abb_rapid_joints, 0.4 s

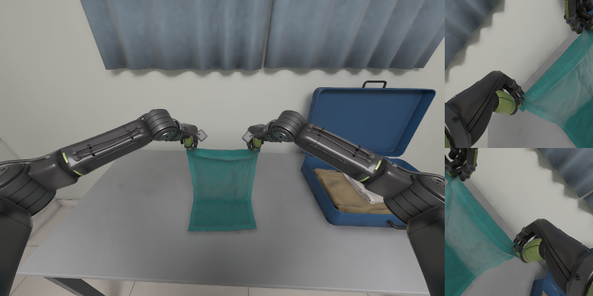R joints 80 36 -69 94 50 -67 38, 620 -117 1080, 23 2 -97, 92 32 22, 0, tips 17 45 122, 21 60 126, 4 58 125, -13 54 121, -27 55 109. L joints 86 36 -77 95 51 -67 45, 618 116 1084, 23 1 -97, -94 27 -21, 0, tips 16 -44 122, 21 -60 126, 3 -57 125, -13 -51 122, -28 -53 109. Torso joints 456. Base. Head 0 35. Camera 113 0 1442, 82 0 -58, 0 -100 0
T_ROB_R: MoveAbsJ [79.9,36.2,-69.2,94.5,50.0,-66.6,38.5], vmax, fine, tool0;
T_ROB_R: g_MoveTo 0.0;
T_ROB_R: Set_thumb [16.8,44.7,121.6];
T_ROB_R: Set_index [21.4,59.8,125.6];
T_ROB_R: Set_middle [3.7,58.3,125.0];
T_ROB_R: Set_ring [-13.0,53.7,121.2];
T_ROB_R: Set_little [-27.2,55.1,109.2];
T_ROB_L: MoveAbsJ [85.9,36.0,-76.8,94.8,50.5,-66.9,45.1], vmax, fine, tool0;
T_ROB_L: g_MoveTo 0.0;
T_ROB_L: Set_thumb [16.2,-44.1,121.9];
T_ROB_L: Set_index [21.0,-59.9,125.9];
T_ROB_L: Set_middle [3.0,-57.4,125.4];
T_ROB_L: Set_ring [-12.7,-51.2,121.7];
T_ROB_L: Set_little [-27.6,-53.4,109.2];
Set_torso [455.7];
Set_base [0.0,0.0,0.0];
Set_head [0.0,35.1];

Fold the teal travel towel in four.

T_ROB_R: MoveAbsJ [77.7,31.1,-72.2,81.2,49.0,-57.9,34.2], vmax, fine, tool0;
T_ROB_R: Set_thumb [18.3,63.4,112.4];
T_ROB_R: Set_index [20.2,44.6,119.3];
T_ROB_R: Set_middle [4.2,51.6,121.7];
T_ROB_R: Set_little [-27.1,55.1,109.3];
T_ROB_L: MoveAbsJ [81.9,30.9,-78.3,81.6,49.0,-58.6,40.0], vmax, fine, tool0;
T_ROB_L: Set_thumb [18.4,-64.0,112.3];
T_ROB_L: Set_index [20.4,-42.8,119.6];
T_ROB_L: Set_middle [4.0,-48.7,121.2];
T_ROB_L: Set_little [-27.5,-53.4,109.2];
Set_torso [454.7];
Set_base [0.1,0.2,0.0];
